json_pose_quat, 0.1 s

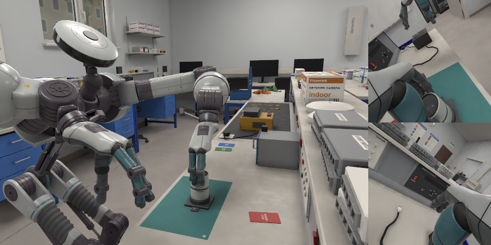R 585 -483 193, 28 -16 -95, 91 -28 31, 119, tips 21 -14 152, 30 130 154, 6 130 154. L 649 -132 96, 1 0 -100, -12 99 0, 50, tips 22 -21 153, 34 -91 155, 9 -91 154. Base. Camera 877 -918 458, -32 92 -22, 94 33 -2
{"right": {"position": [0.585, -0.483, 0.193], "rotation": [0.147, 0.796, 0.583, 0.066], "gripper": 0.119, "thumb": [0.021, -0.014, 0.152], "index": [0.030, 0.130, 0.154], "middle": [0.006, 0.130, 0.154]}, "left": {"position": [0.649, -0.132, 0.096], "rotation": [0.005, -0.062, 0.998, 0.000], "gripper": 0.050, "thumb": [0.022, -0.021, 0.153], "index": [0.034, -0.091, 0.155], "middle": [0.009, -0.091, 0.154]}, "base": [0.000, 0.000, 0.000]}

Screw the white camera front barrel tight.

{"right": {"position": [0.585, -0.483, 0.194], "middle": [0.006, 0.130, 0.155]}, "left": {"position": [0.650, -0.132, 0.095], "rotation": [0.002, 0.086, 0.996, 0.002], "gripper": 0.035, "thumb": [0.023, -0.039, 0.150], "index": [0.033, -0.082, 0.153], "middle": [0.009, -0.083, 0.152]}}
